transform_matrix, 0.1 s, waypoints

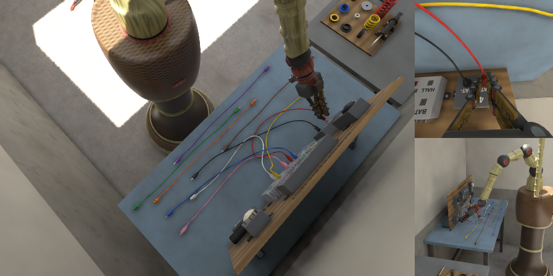R 608 429 92, 70 15 -70, -19 98 1, 12. Base. Camera 679 -134 1046, -25 12 -96, 55 83 -4
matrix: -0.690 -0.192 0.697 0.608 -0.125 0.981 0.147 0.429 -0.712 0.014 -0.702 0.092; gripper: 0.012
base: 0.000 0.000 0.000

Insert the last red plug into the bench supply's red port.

matrix: -0.694 -0.193 0.694 0.614 -0.121 0.981 0.151 0.430 -0.710 0.021 -0.704 0.093; gripper: 0.000
base: 0.000 -0.001 0.000
